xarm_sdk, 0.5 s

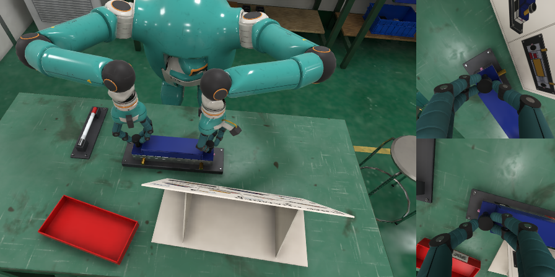R 512 -110 104, 0 0 -100, -31 95 0, 19, tips 0 -20 145, 12 16 146, -12 16 146. L 514 111 104, 1 1 -100, 84 -55 0, 18, tips 0 19 145, 12 -16 146, -12 -18 146. Base. Camera 971 96 757, -59 1 -81, -6 100 6
right.set_servo_cartesian([512.4, -109.5, 104.5, 180.0, 0.0, -161.7])
right.set_gripper_position(127)
right.move_thumb(0.0, -19.9, 145.0)
right.move_index(11.5, 16.2, 146.0)
right.move_middle(-11.5, 15.8, 145.9)
left.set_servo_cartesian([514.5, 111.2, 104.1, 179.9, -0.5, 57.0])
left.set_gripper_position(125)
left.move_thumb(0.0, 18.7, 145.1)
left.move_index(11.5, -15.6, 146.1)
left.move_middle(-11.5, -18.1, 146.5)
base.move(0.0, 0.0, 0.0)

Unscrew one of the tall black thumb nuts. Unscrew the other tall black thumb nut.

right.set_servo_cartesian([511.9, -108.6, 105.1, 180.2, -0.3, -98.6])
right.set_gripper_position(25)
right.move_thumb(0.0, -4.9, 140.0)
right.move_index(11.5, 5.3, 142.1)
right.move_middle(-11.5, 5.8, 142.9)
left.set_servo_cartesian([510.5, 109.3, 104.0, 179.8, -0.5, 119.8])
left.set_gripper_position(22)
left.move_thumb(0.0, 4.3, 139.6)
left.move_index(11.5, -6.9, 143.0)
left.move_middle(-11.5, -4.8, 141.8)
base.move(-0.1, -0.2, 0.0)
